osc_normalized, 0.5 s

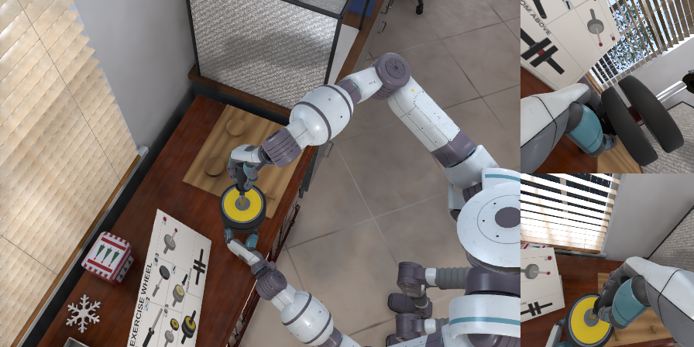R 854 -113 321, 2 26 -96, 78 -60 -15, 21, tips 22 37 153, 34 76 154, 8 80 154. L 850 -83 76, 10 -99 1, -99 -10 0, 27, tips 23 -34 153, 28 -81 154, 7 -81 154. Base. Camera 710 510 1599, 7 -46 -89, -98 -18 2

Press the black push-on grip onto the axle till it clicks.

[0.012, 0.051, -0.013, 0.000, 0.000, 0.000, 0.90, 0.000, 0.000, 0.000, 0.000, 0.000, 0.000, 0.000, 0.000, 0.000, 0.000, 0.000, 0.000, 0.000, 0.000, 0.000, 0.79, -0.011, -0.001, 0.000, 0.000, 0.000, 0.000, 0.000, 0.000, 0.000, 0.000, 0.000, 0.000]
